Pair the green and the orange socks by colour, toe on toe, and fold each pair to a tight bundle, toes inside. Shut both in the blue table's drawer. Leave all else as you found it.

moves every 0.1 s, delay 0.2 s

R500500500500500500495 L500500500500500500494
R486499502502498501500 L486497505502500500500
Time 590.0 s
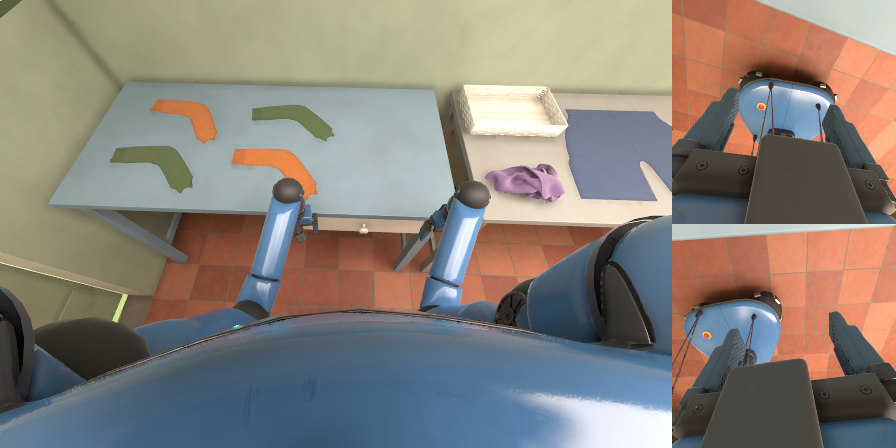C564 R583686332500600500600500509094e556651261 L471690338500600500600500509094e451648263

R465497506504495502491 L465494513505499501488
R451495507505494502500 L451492517507499501500
R447494508505494502495 L448492518508499501486
R447495508506493503500 L448491518508499501500
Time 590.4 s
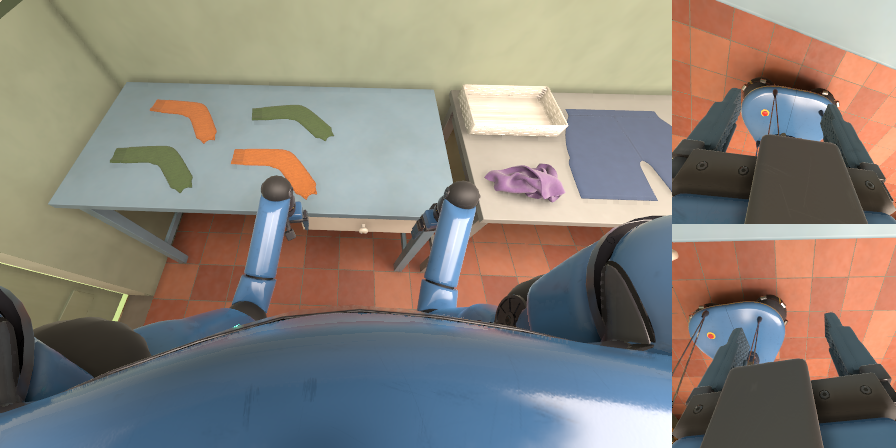C564 R570684334498600505599501515085e554651257 L458688343499600506599500510082e448649262

R448495509506493503496 L448491518508499502494
R449495508506493503500 L449491519509499502500
R448495508506493503496 L449491519509499502494
R447495508505493503500 L448491519508499501500
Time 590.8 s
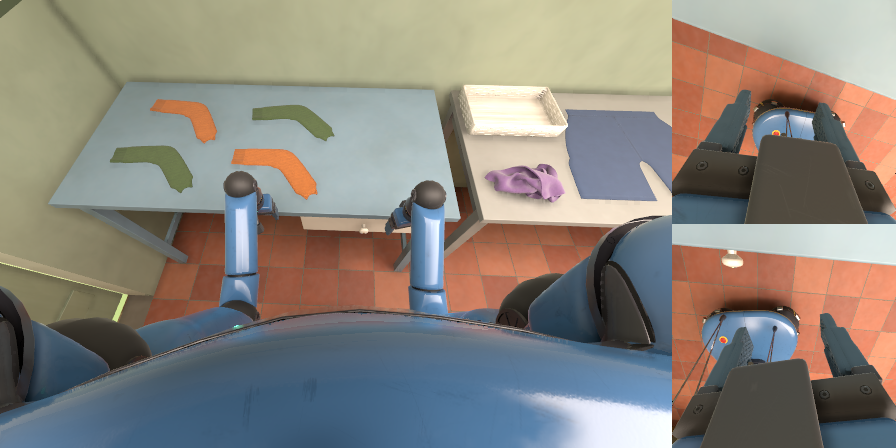C564 R547682338494599513597503525076e553651255 L435684351498598519599500511070e444648263

R448495509505493504495 L448491519508499501494
R448495509506493504500 L448491519508499502500
R447495508506493503496 L449490519508499502494
R447495508506493503500 L449490518508499502500
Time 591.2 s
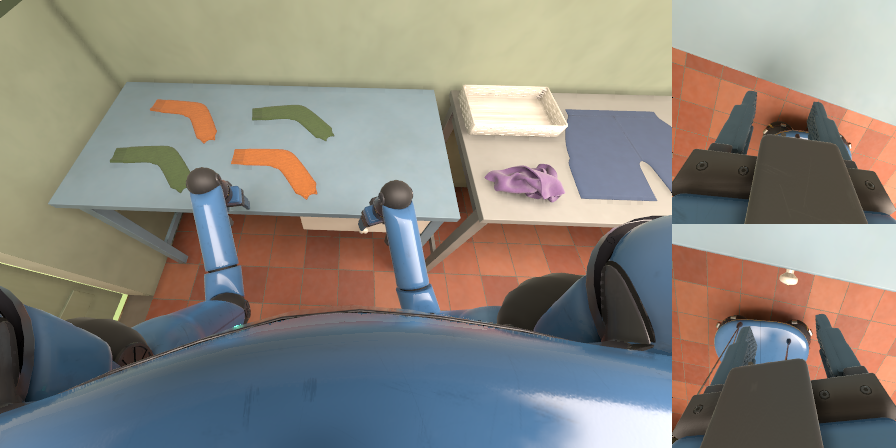C564 R524680342488597520593504536067e551651258 L412681359496595530599500513058e438647268

R448495508506494503495 L449490518508499501494
R448494509506494503500 L449490519508499501500
R447494509505493504495 L448490519509498502494
R448494508505493504500 L449491518509498502500
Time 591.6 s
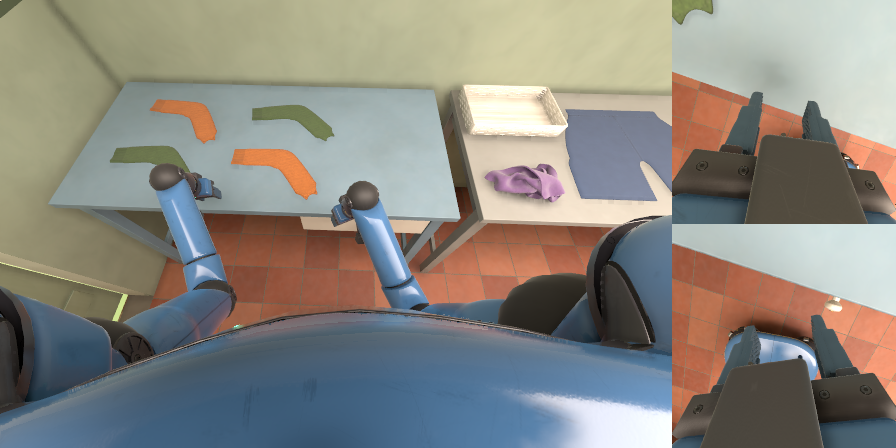C564 R501678345483595527589503545058e547650263 L389676368494591541599500514046e428643275

R448494508506493503496 L450491518508499501500
R448494508506493503500 L463492513506499501500
R447494508506493503495 L483496506
R447494508506493503500 L498499501
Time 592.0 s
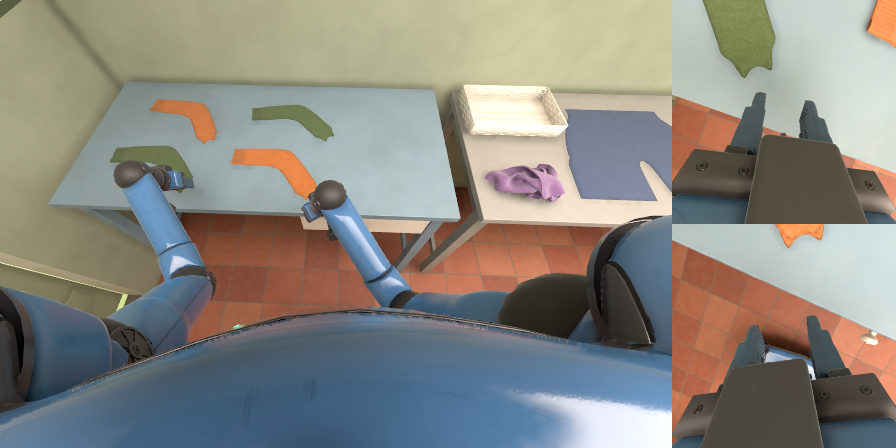C564 R478676349476591532584503554049e539648270 L369673375492586551599500516040e419638281

R448494509506493503496
R448494509506493503500
R448494508506493503500
R462495506504495502500
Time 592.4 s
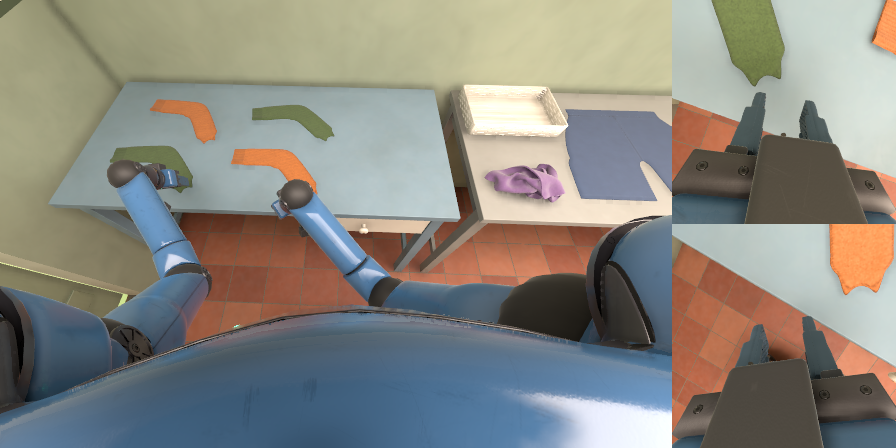C564 R454674352469587537578501563040e528644277 L368673375491585552599500516040e418638281

R483497503
hold
hold
hold
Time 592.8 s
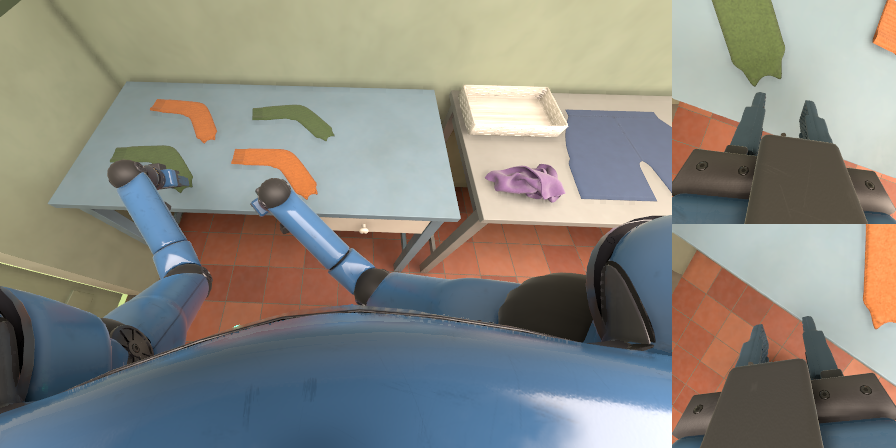C564 R445673354466586539575500566040e523641279 L368673375491585552599500516040e419638281

hold
hold
B502503499
B506508497
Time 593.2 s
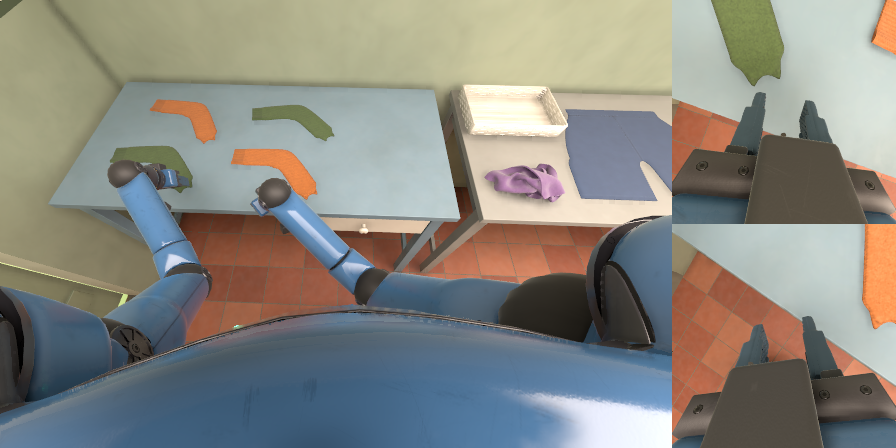C564 R445673354465586539575500566040e523641279 L368673375491585552599500516040e418638281

B510514495
R498501501500500500500 B513519494
B516524492
B520529490
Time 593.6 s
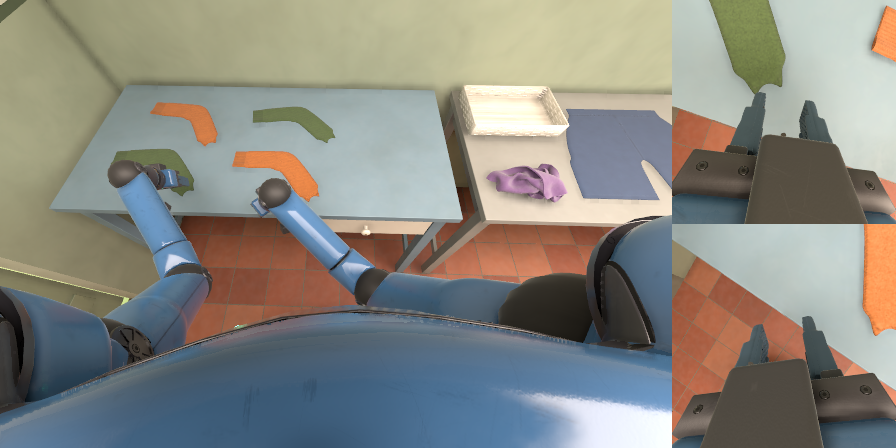C564 R444673354465585539575500566040e524641279 L368672375491585552599500516040e419638280

B523533489
B526537487
B529541486
B532544485
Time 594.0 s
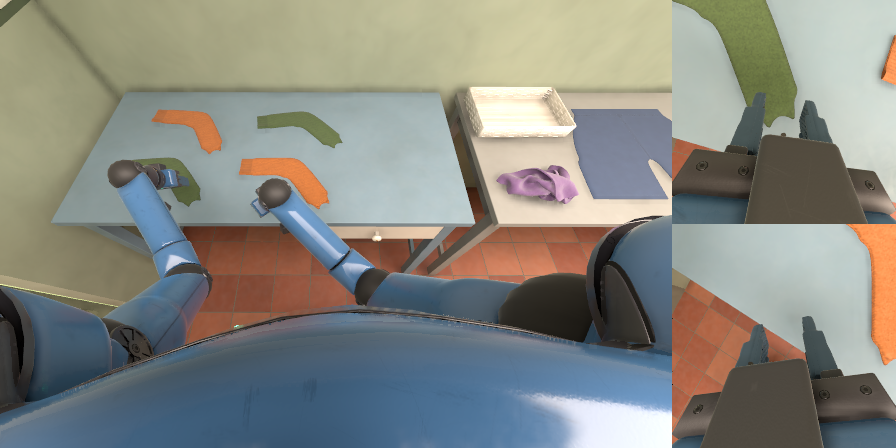C564 R444672354465585539575500566040e522641279 L368672375491585552599500516040e418638281

B533547484
B534549483
B536551482
B537552482
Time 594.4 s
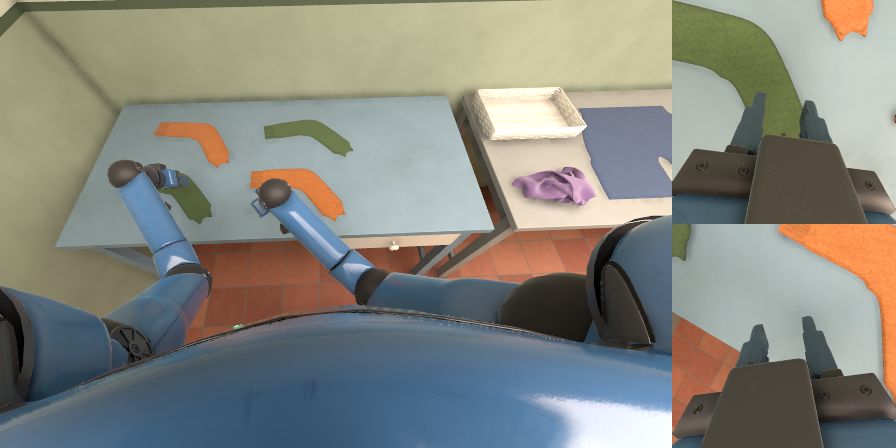C564 R445673354465585539575500566040e526641278 L368673375491585552599500516040e421638279

B538553482
B538553481
B538553481
B537552482
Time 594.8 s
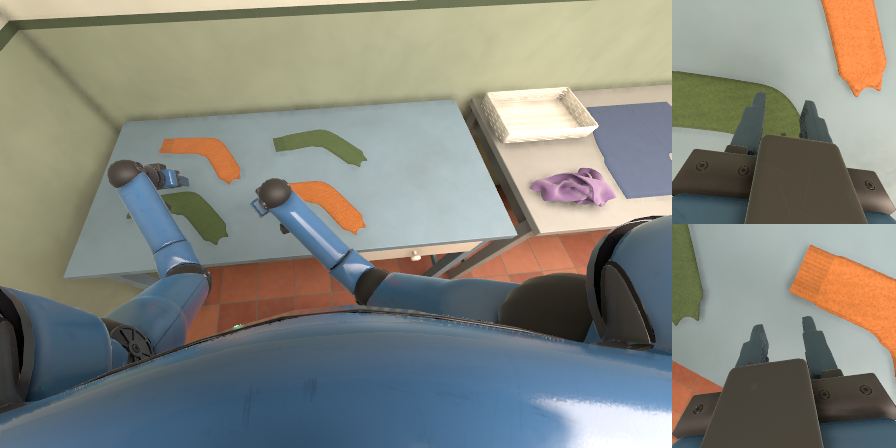C564 R445673354465585539575500566040e526641277 L368673375491585552599500516040e421638278

B536550483
B534548483
B532546484
B530543485
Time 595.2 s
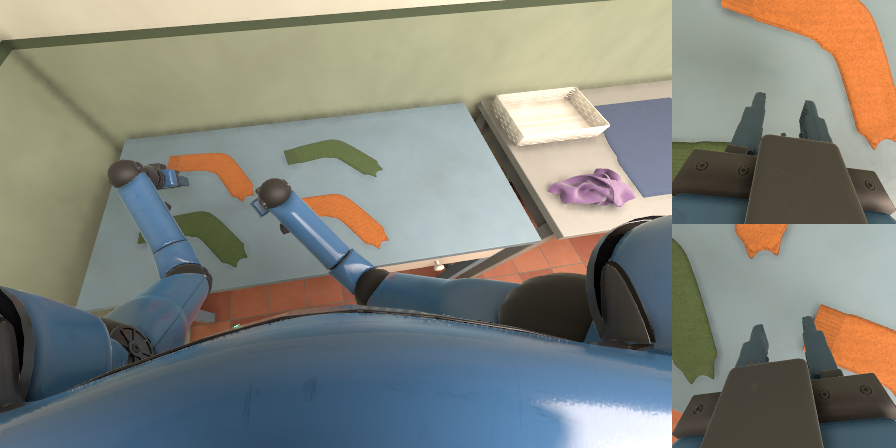C564 R445673354465585539575500566040e523641279 L368673375492585552599500516040e419638281

B528540486
B525536488
B522532490
B519527491
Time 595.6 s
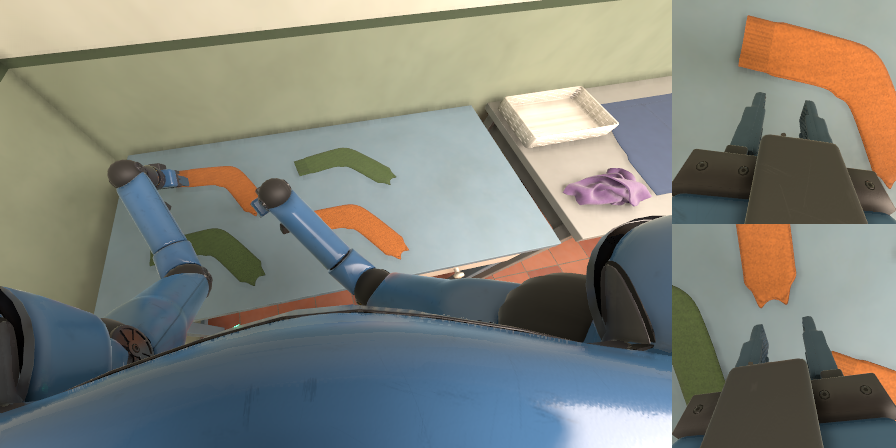C564 R445673354465585539575500566040e523641279 L368673375492585552599500516040e419638280

B515522492
B512517494
B508512496
B504506498
